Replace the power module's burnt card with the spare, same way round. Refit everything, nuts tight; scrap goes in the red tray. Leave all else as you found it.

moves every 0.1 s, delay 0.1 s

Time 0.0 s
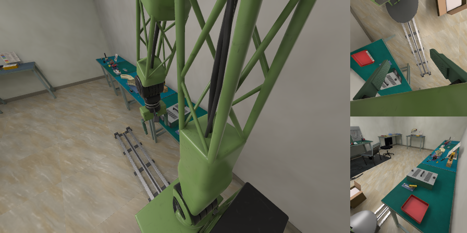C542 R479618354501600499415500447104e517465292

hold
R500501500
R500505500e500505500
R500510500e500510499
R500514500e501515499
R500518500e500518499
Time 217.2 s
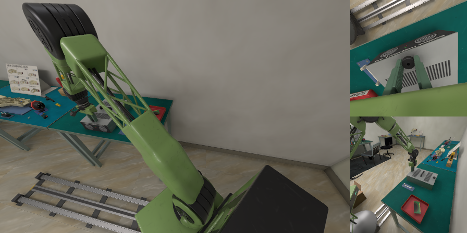C542 R356655403501600500407501537026e425513353

R500499499500541501500
R500499499500542501500
R499499499500542501500
R499500499500541501500
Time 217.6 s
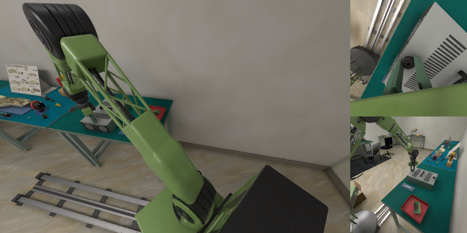C542 R356655403501600500453501588026e425513353

R499500499500541501500
R499500499501542501500
R499500500501540501510
R499500500500526501507
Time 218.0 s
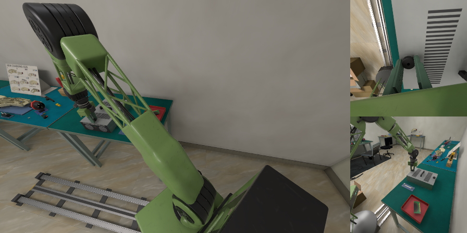C542 R356655403500600500512500599029e425513353

hold
hold
R500500500501498500500
R500500500501484500500
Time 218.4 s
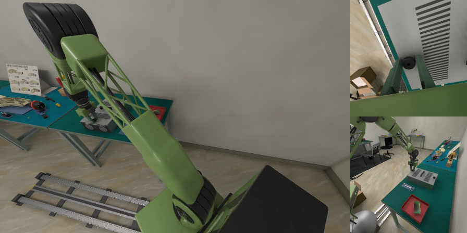C542 R356655403500600500520500598033e425513353

R500499499500468500500
R500500500500460500500
R500500500500459500500
R500500500500459499500
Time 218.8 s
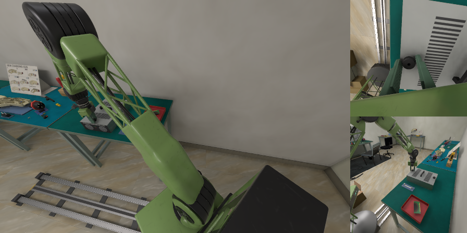C542 R356655403500600500474500596033e425513353

R500500500500459500500
R500500500500459500500
R501500500500458500500
R500500500500458500500
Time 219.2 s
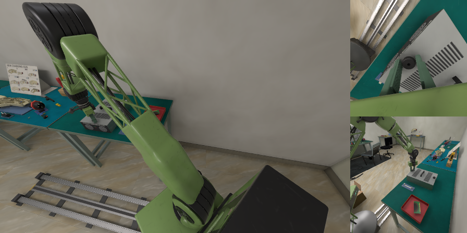C542 R356655403500600500418500557033e425513353

R500500500500459500500
R500500500500459500500
R500500500500458500500
R500500501500458500500
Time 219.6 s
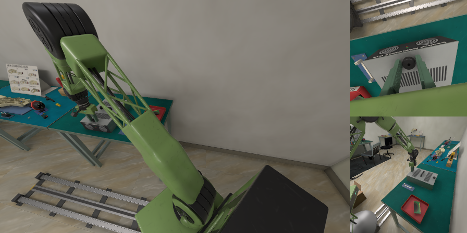C542 R356655403500600500400500499033e425513353

R500500500500459500500
R500500500501459500500
R500500500501459500500
R500500500500459500500
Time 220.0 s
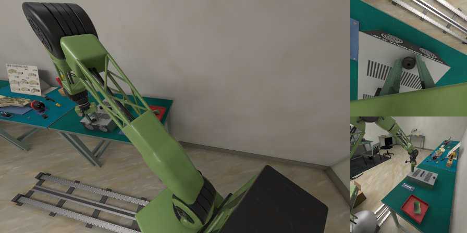C542 R356655403500600500419500441033e425513353

R500500500500458500500
R500500500500458500500
R500500500500459500500
R500500500500459500500
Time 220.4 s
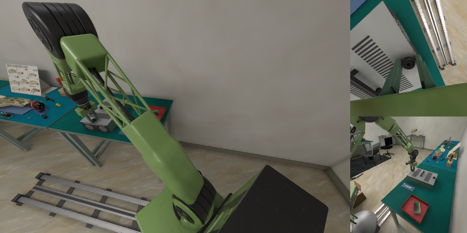C542 R356655403500600500462500408033e425513353

R500500500500459500500
R500500500500458499500
R500500500500458500500
R500500500500459500500
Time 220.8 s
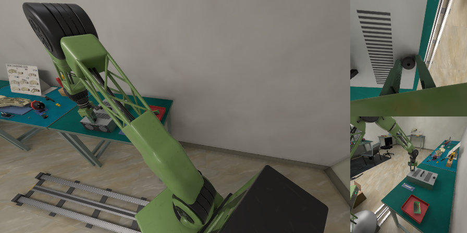C542 R356655403500600500530500405033e425513353

R500499500501459500500
R499500500501458500500
R500500500500458500500
R500500500500459500500
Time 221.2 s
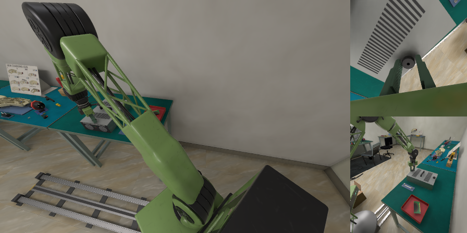C542 R356654403500600500575500434033e425513353

R500500500500459500500
R500500500500459500500
R500501500500459500500
R500500500500458500500
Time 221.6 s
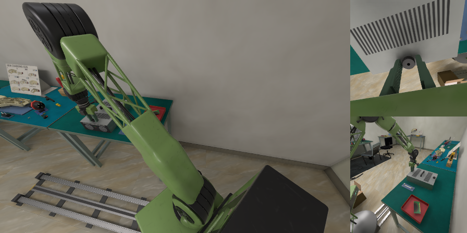C542 R356655403500600500600500497033e425513353

R500499500500458500500
R500500500500460500489
R500500500500473500500
R500500500500489500500
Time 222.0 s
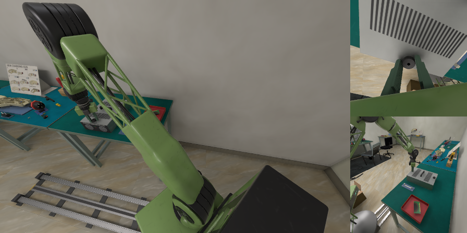C542 R356655403500600500587500549027e425513353

hold
hold
R500500500500500500494
hold
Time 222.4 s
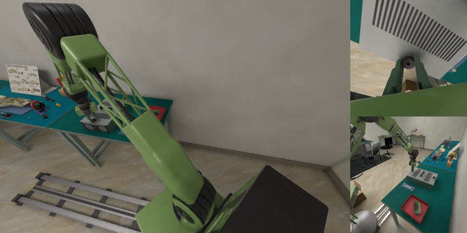C542 R356655403500600500586500551026e425513353

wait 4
R500501500
hold
hold
R500501500500517500500
R500501500500535500500
R500501500500542500500
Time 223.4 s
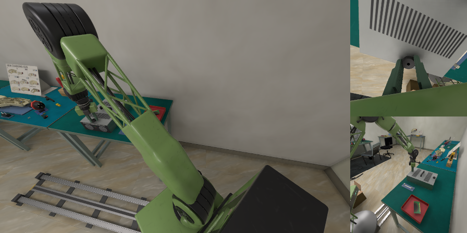C542 R356655403500600500596500528026e425513353

R500501500500542500500
R500501500500541500500
R500501500500541500500
R500501500500542500500
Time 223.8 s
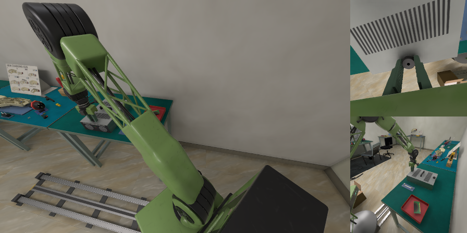C542 R356655403500600500595500467026e425513353

R500501500500542500500
R501501500500542500500
R501501500500541500500
R501501500500541500500
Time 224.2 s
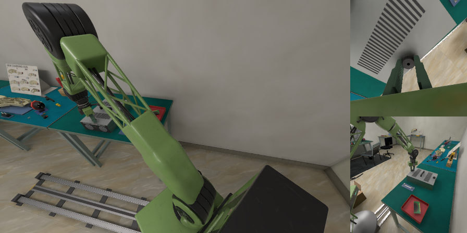C542 R356655403500600500564500423026e425513353

R501501500500542500500
R501501500500542500500
R501501500500541500500
R501501499500541500500
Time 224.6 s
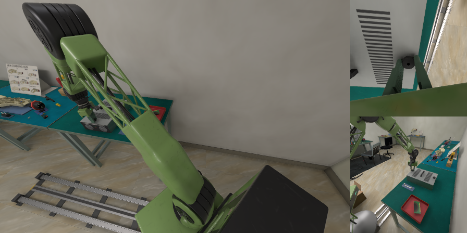C542 R356655403500600500499500400026e425513353

R501501499500542500500
R501501499500542500500
R501501499500541500500
R501501499500541500500
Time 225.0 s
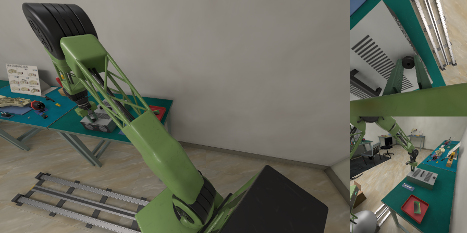C542 R356655403500600500441500419026e425513353

R501501499500542501500
R501501499500542501500
R501501499500541500500
R501501499500541500500
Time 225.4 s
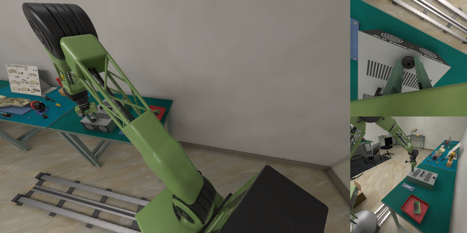C542 R356655403500600500405501468026e425513353

R500501499500542501500
R500501499500542501500
R500501499500541501500
R500501499500541501500
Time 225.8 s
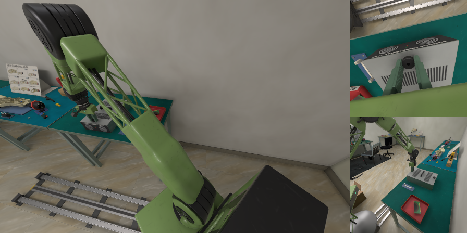C542 R356655403501600500402501522026e425513353

R500501499500541501500
R500501499500542501500
R500501499500542501500
R500501499500541501500
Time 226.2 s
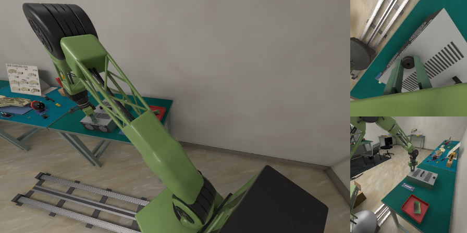C542 R356655403501600500440500580026e425513353

R499501499500541501500
R499501499500542501500
R499501499500542501500
R499501499500539501510
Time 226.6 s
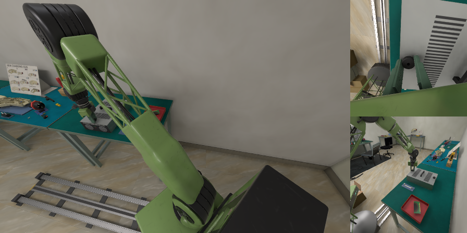C542 R356655403501600500489500599026e425513353

R499501499500526501507
hold
hold
R500500501500498500500
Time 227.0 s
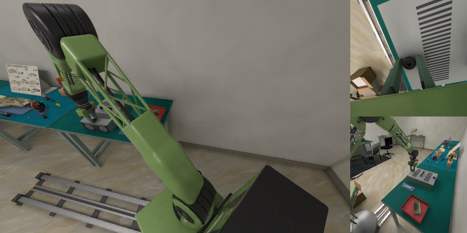C542 R356655403500600500520500598033e425513353

R500500501500484500500
R500500500501468500500
R500499500501460500500
R500500500500459500500
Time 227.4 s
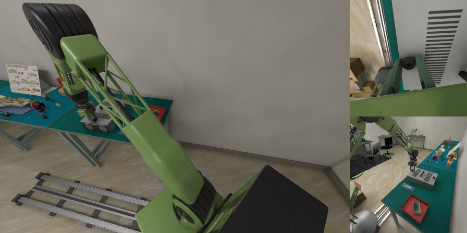C542 R356655403500600500481499598033e425513353

R501500500500459500500
R500500500500459500500
R500500500500458500500
R500501500500458499500
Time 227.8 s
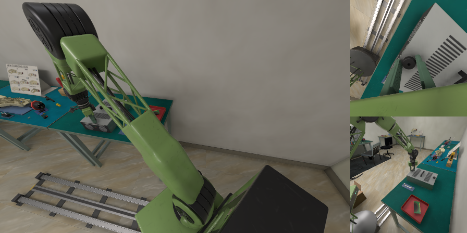C542 R356655403500600500428500569033e425513353

R500500499500459500500
R500500500500459500500
R500500501500458500500
R500500500500458500500
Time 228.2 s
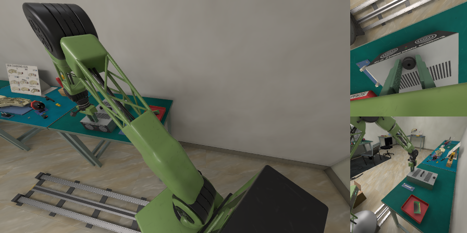C542 R356655403500600500401500514033e425513353

R500500500500459500500
R500500500500459500500
R500500500500459500500
R500500500500459500500
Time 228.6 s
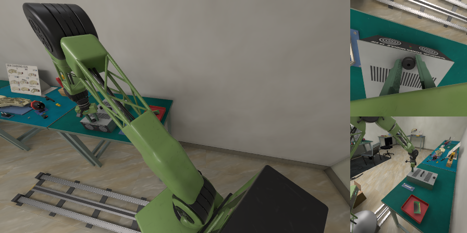C542 R356655403500600500408500461033e425513353

R500500500501458500500
R500500500501458500500
R500499500500459500500
R500500500500459500500
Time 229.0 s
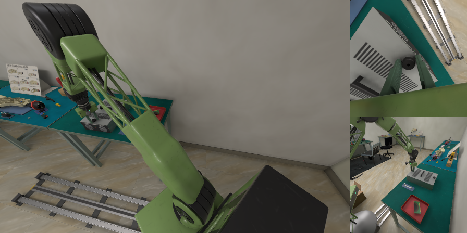C542 R356655403500600500454500411033e425513353

R500500500500458500500
R500500500500458499500
R500500500500459500500
R500500500500459500500
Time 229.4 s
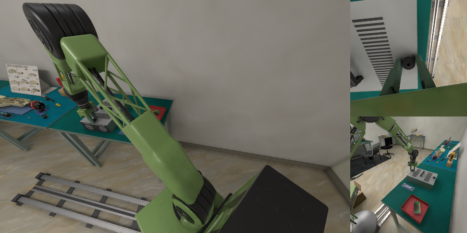C542 R356655403500600500515500401033e425513353

R500500500500459500500
R500501500500459500500
R500500500500458500500
R500499500501458500500
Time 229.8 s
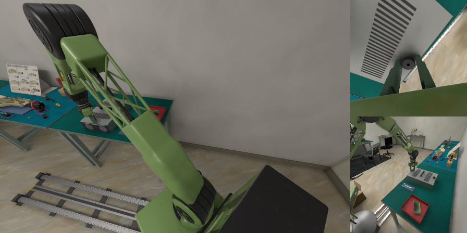C542 R356655403500600500570500428033e425513353

R500500500501459500500
R500500500500459500500
R500500500500458500500
R500500500500458500500
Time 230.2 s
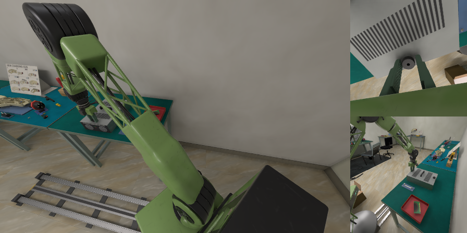C542 R356655403500600500597500474033e425513353

R500500500500459500500
R500500500500459500500
R500500500500460500483
R500500500500472500500
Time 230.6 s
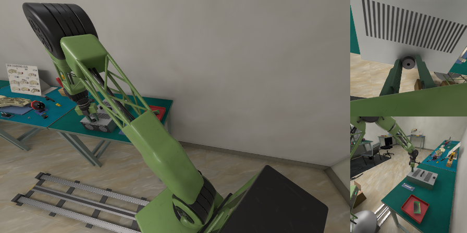C542 R356655403500600500594500535033e425513353

hold
hold
hold
hold
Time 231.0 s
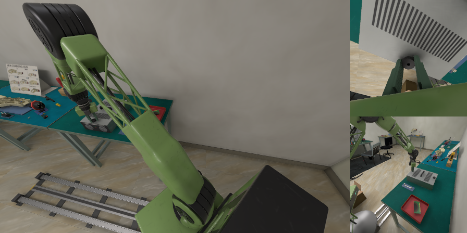C542 R356655403500600500586500551026e425513353

hold
hold
R500500500500517500500
R500500500500534500500
R500500500500541500500
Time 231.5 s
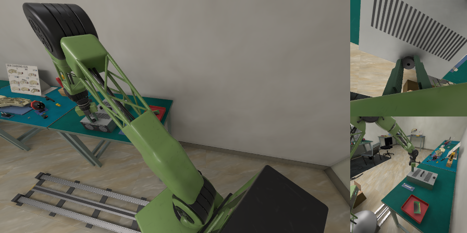C542 R356655403500600500594500535026e425513353

R500500500500541500500
R500500500500541500500
R500500500500541500500
R500500500500541500500
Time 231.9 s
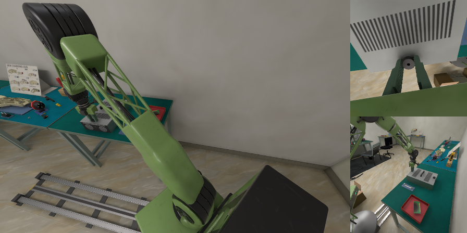C542 R356655403500600500597500475026e425513353

R500500500500538500500
R500500500500528500500
R501500500500518500500
R501500500500514500500
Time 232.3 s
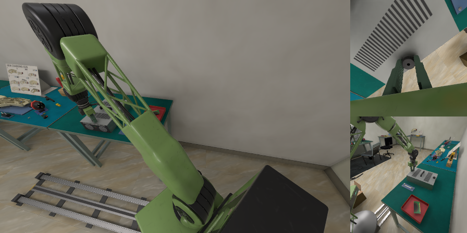C542 R356655403500600500576500435026e425513353

R501500500499514500500
R500500500500514500500
R500500500500513500500
R501500499500513500500
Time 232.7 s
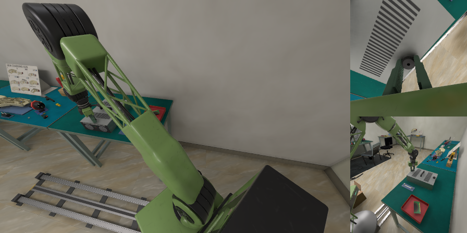C542 R356655403500600500558500419026e425513353

R501500500500519500500
R501500500499530500500
R501500500500537500500
R501500499500531500500
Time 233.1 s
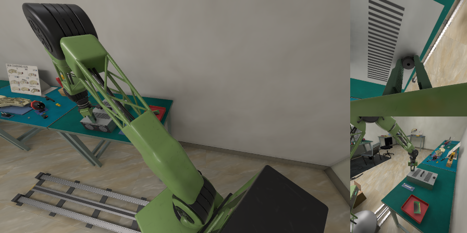C542 R356655403500600500526500403026e425513353

R501500499500521500500
R501500499500516500500
R501500499500514500500
R501500499500513500500
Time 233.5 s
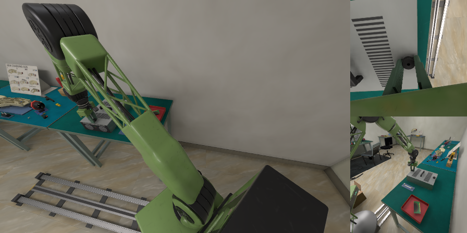C542 R356655403500600500494500400026e425513353

R501500499500514500500
R501500499500514500500
R501500499500515500500
R501500499500525500500
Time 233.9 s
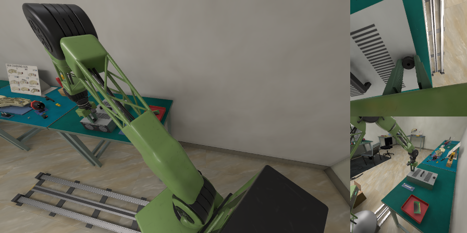C542 R356655403500600500474500404026e425513353

R501500499500535500500
R501500499500540501500
R501500499500541500500
R501500499500542500500
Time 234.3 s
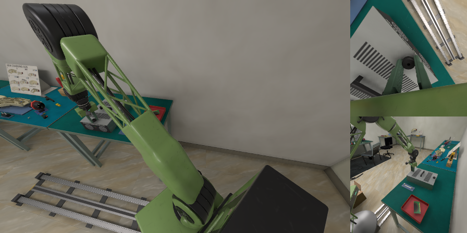C542 R356655403500600500430500429026e425513353

R500500499500542500500
R500500499500541500500
R500500499500541500500
R500500499500542500500
